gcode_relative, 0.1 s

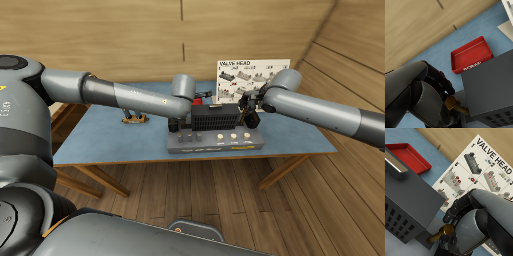R 630 -148 953, 0 0 -100, 94 33 0, 21, tips 16 30 122, 25 67 124, 6 67 124, -13 41 58. L 561 141 951, 1 0 -100, -87 -49 -1, 26, tips 15 -25 124, 25 -67 125, 6 -66 123, -13 -40 60. Camera 126 15 1357, 65 12 -75, 19 -98 0

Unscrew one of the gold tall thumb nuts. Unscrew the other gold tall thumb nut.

T1 G91 G1 X-0.3 Y0.3 Z0.1 A-0.4 B0.4 C-11.9 S18.7
T1 M100 (thumb) 0.5 0.5 -0.9
T2 G91 G1 X0.0 Y-0.1 Z0.0 A0.1 B0.0 C-12.0 S26.8
T2 M100 (index) 0.1 -1.1 0.0
T2 M100 (middle) 0.0 -1.3 0.0
T2 M100 (ring) 0.0 0.4 1.8
